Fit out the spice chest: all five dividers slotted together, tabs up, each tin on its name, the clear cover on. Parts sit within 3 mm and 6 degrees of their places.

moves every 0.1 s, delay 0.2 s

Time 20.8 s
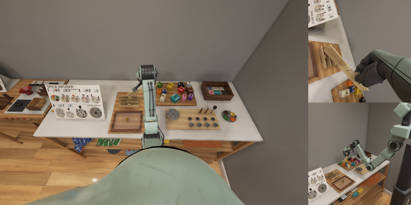C553 R489643395527594521447496585000t520548648i530565650m509565649r487543577e499649299 E511553

hold
hold
hold
B499500499
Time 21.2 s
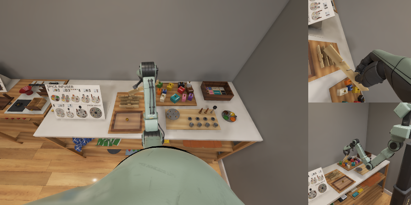C553 R490642396527594521447496585000t520548648i530565650m509565649r487543577e499648300 E511553

B493500493
B483500482
B470501469
R501497495 B460502458
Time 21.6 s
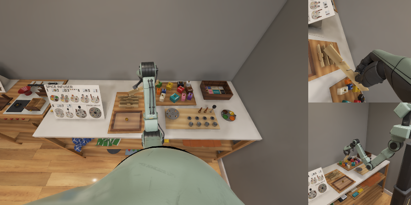C554 R490643395527594521447497585000t520548648i530565650m509565649r487543577e499648298 E511553

R502497495 B452502451
B447502448
B446503446
R499500500 B448503446
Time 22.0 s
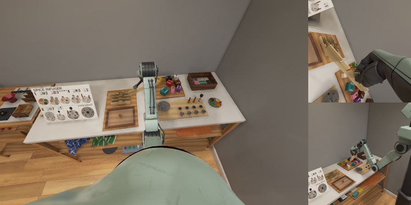C553 R490642396527594521447496585000t520548648i530565650m509565649r487543577e499649300 E511553

B452502453
B460502462
B471501470
R499501503 B482501482
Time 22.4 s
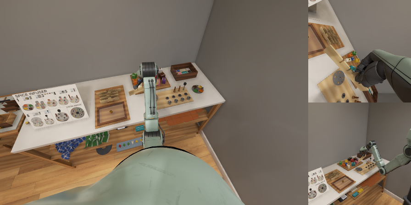C553 R490642396527594522447496585000t520548648i530565650m509565649r487543577e499649300 E511553

R498502504 B495500494
B506500496
B514500490
B522500482
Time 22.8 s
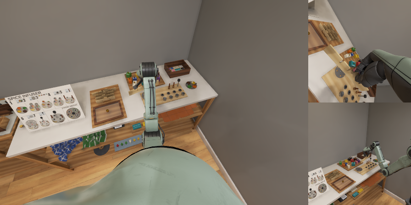C553 R490642396527594522447496585000t520548648i530565650m509565649r487543577e499649299 E511553

B530500476
B537499471
B543499466
R502501502 B548498463
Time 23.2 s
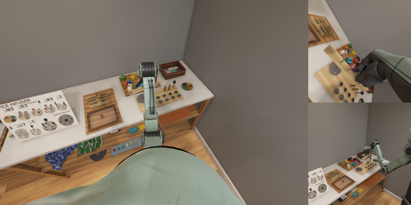C553 R490642396527594522447496585000t520548648i530565650m509565649r487543577e498649298 E511553

B553498460
B557498459
B560498457
B561497455
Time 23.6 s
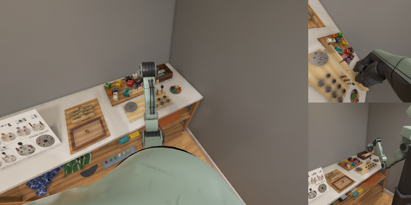C553 R490642396527594521447496585000t520548648i530565650m509565649r487543577e500649300 E511553

B561497455
R501500500 B560498457
B558498459
B554498460
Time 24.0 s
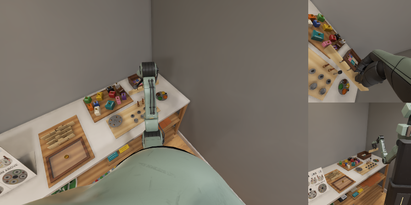C553 R490642396527594521447496585000t520548648i530565650m509565649r487543577e498648296 E511553

B550498463
B545498467
B539498472
R499499498 B532499478
